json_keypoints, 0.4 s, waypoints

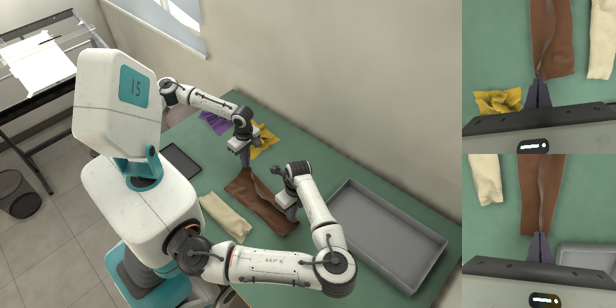R 410 -248 72, 0 0 -100, 99 -11 0, 2. L 461 35 75, 0 0 -100, -100 -1 0, 3. Base. Camera -42 -532 1025, 40 52 -76, 74 -67 -7
{"right": {"points": [410.6, -248.1, 191.9, 399.3, -246.4, 71.9, 421.1, -248.8, 71.9]}, "left": {"points": [461.3, 34.8, 194.7, 450.0, 34.7, 74.7, 472.6, 34.9, 74.6]}, "base": [0.0, 0.0, 0.000]}

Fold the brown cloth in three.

{"right": {"points": [448.5, -255.6, 196.5, 436.3, -255.8, 76.6, 460.4, -256.0, 76.5]}, "left": {"points": [457.1, 34.3, 196.8, 445.4, 34.3, 76.7, 470.5, 34.6, 76.9]}}
